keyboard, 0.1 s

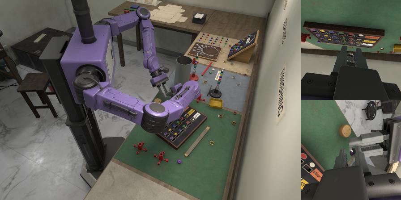R 106 797 839, -43 71 56, -43 -71 56, 20. L 88 812 861, 43 71 -56, 79 0 61, 20. Base. Camera 930, -1 70 71, 100 1 0

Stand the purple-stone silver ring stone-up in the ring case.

L> x20
